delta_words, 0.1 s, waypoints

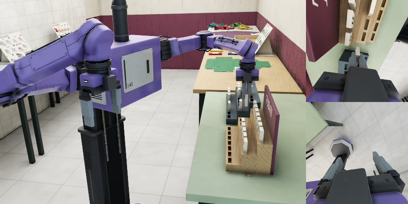R -149 318 786, 0 100 0, -58 0 -81, 94. L 403 469 1330, 3 100 -1, -98 3 22, 11. Base. Camera 648, -1 34 94, 100 4 0

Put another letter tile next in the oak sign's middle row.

R right 0 L left 16 down 10 near 35 tipleft 1 close 11 B500500500
